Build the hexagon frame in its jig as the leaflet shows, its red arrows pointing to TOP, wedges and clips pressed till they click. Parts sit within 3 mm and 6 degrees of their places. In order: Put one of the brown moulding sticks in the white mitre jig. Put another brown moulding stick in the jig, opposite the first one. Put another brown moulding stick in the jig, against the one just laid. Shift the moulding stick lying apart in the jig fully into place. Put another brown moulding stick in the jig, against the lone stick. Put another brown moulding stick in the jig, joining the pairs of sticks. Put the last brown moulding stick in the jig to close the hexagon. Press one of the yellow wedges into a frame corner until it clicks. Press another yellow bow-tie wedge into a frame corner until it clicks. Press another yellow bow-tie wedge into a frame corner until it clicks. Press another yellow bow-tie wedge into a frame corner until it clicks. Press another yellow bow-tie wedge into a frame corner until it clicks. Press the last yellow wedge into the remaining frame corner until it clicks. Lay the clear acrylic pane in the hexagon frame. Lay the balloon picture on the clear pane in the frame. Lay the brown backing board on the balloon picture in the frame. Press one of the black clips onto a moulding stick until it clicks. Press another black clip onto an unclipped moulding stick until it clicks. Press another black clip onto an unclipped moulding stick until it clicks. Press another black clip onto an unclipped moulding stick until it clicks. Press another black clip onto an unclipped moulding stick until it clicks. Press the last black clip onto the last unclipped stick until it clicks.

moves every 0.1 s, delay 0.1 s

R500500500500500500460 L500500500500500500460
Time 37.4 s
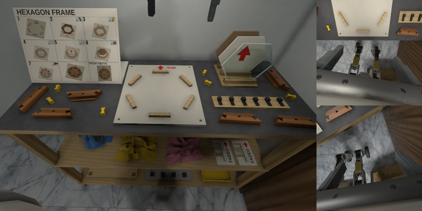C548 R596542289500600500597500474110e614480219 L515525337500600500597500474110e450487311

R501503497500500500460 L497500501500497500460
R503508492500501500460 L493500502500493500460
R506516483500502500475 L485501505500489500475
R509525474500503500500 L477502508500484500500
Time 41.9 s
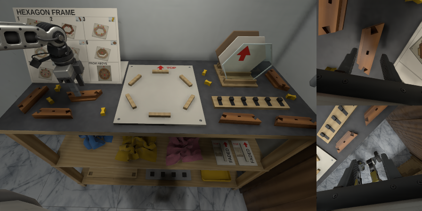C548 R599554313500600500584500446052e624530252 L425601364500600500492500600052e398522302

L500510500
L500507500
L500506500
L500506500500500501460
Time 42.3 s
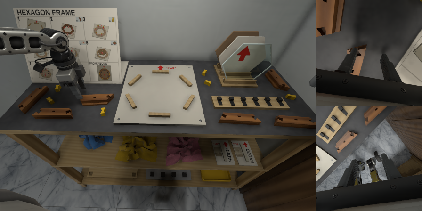C548 R599554313500600500584500446052e624530253 L425604365500600500492500600052e398523303

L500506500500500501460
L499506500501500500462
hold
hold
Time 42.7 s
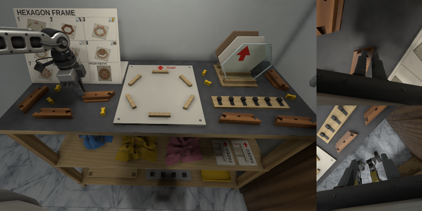C548 R599554313500600500584500446052e624530253 L426604365500600500492500600013e398523303

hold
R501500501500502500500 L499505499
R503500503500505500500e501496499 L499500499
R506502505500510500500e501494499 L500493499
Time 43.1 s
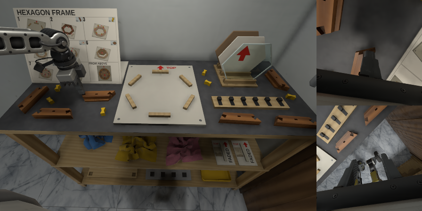C548 R599554313500600500583500445052e624530252 L426604365500600501492499600000e398523303

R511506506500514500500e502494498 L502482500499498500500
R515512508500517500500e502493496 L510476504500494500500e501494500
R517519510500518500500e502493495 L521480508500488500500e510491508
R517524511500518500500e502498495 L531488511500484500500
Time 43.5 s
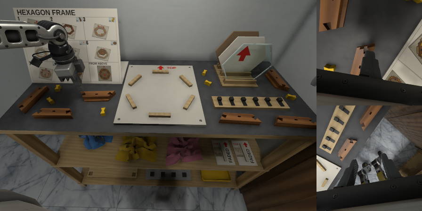C548 R604557315500600500571500429052e625527251 L427598365500600500487500599000e398522303

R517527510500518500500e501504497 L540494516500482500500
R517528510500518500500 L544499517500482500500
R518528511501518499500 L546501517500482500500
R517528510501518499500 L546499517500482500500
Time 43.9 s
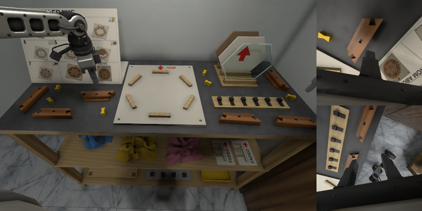C548 R612568320500600499549500413052e625528251 L444594371500600500462500593000e409519311

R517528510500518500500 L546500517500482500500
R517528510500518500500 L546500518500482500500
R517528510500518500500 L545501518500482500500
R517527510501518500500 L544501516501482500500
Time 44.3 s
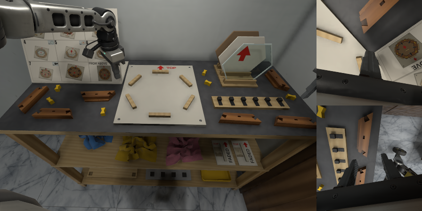C548 R619581324500600499523499403052e624532253 L464594379500600500438500579000e427520320

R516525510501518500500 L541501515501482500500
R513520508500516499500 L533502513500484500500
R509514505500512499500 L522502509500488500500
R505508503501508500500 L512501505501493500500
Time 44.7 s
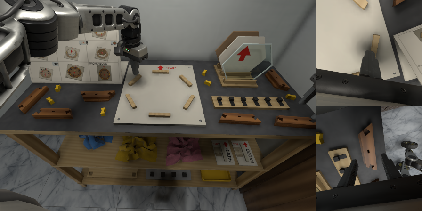C548 R626592328500600500496500400052e622536256 L482595385500600499419500559000e448525324

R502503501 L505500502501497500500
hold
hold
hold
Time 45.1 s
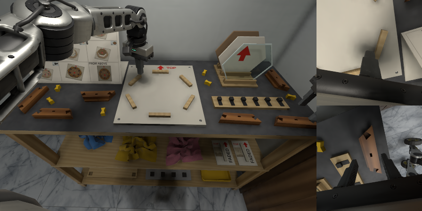C548 R628594329500600500489500401052e621537257 L485595386500600500416500554000e452527324

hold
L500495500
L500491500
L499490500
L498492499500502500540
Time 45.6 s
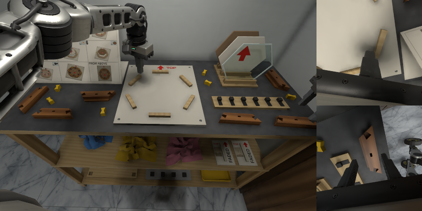C548 R628594329500600500489500401052e621537257 L485593386500600500416500554000e452525324

L492496496500506500540
L486500493500511500540
L479502491500515500519
L474502488499517500500
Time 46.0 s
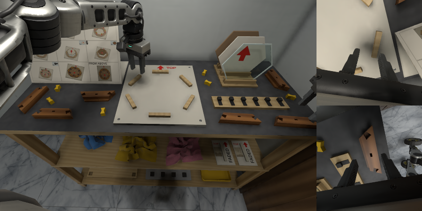C548 R628594329500600500489500401052e621537257 L483591385500600500419500559042e446523323

L472501486500518500500e465490493
L472502486500518500500e468491492
L471502486499517500500
L471502486499517500500
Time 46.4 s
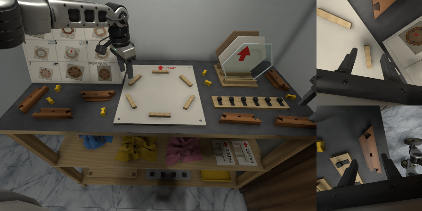C548 R628594329500600500489500401052e621537257 L472592380500600501438499578052e431519321

L471501487500518500500
L471502486500518500500
L472502486500517500500
L472502487499517500500
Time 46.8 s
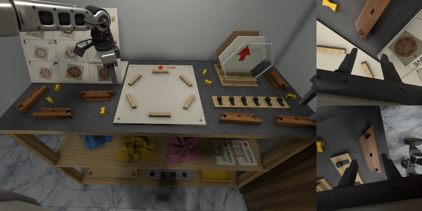C548 R628594329500600500489500401052e621537257 L457592373500600501464499593052e418518316

L473502487499517500500
L475502488500517500500
L482501491500513500500
L489500495500509500500
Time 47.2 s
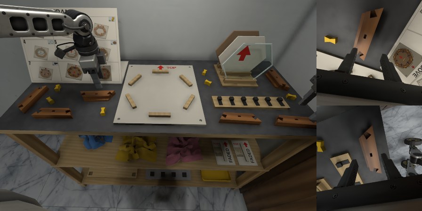C548 R628594329500600500489500401052e621537257 L447593368500600500486500599052e407518309

L495500498
hold
L500501500499500500500
hold
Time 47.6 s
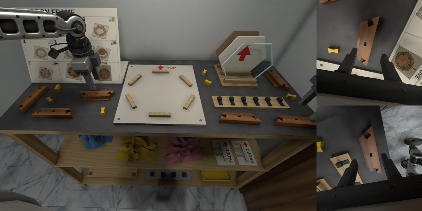C548 R628594329500600500489500401052e621537257 L442593366500600501498499600052e404519308

L500500500
L500500500
L499504500
L498509499
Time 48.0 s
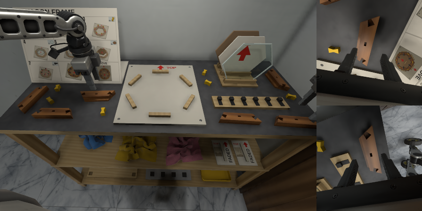C548 R628594329500600500489500401052e621537257 L442594366500600500498500600052e405519308

L495512495
L492513492
L494514494
L498514498
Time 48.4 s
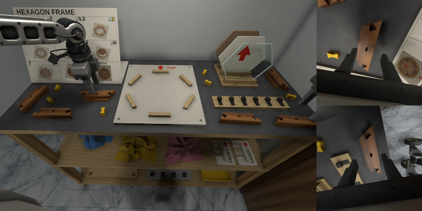C548 R628594329500600500489500401052e621537257 L440598364500600500498500600052e403521307

L500512500
L500511500
L500508500
L500505500e502497501
